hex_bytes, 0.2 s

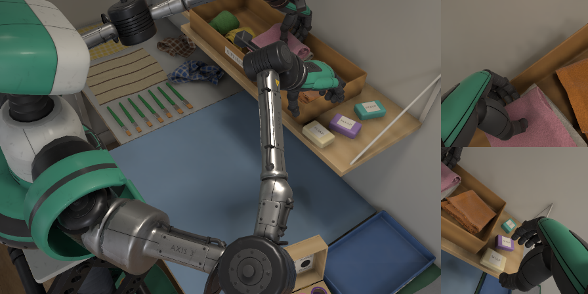R 191 589 652, 18 98 11, 81 -21 55, 61, tips 15 9 124, 21 85 125, 4 85 125, -13 86 121, -28 88 109. L 200 654 969, -2 100 -1, -83 -2 -56, 34, tips 16 -20 125, 21 -70 125, 4 -69 125, -12 -70 121, -27 -72 109. Base. Camera 1092, 1 75 67, 100 -1 0

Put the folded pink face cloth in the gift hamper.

8008008008008008005B78008008008008008008008008008008008008008008008017E17D182F8078029FB7F57F47FD8008008008008008008007EE7FE8007F2800800800800
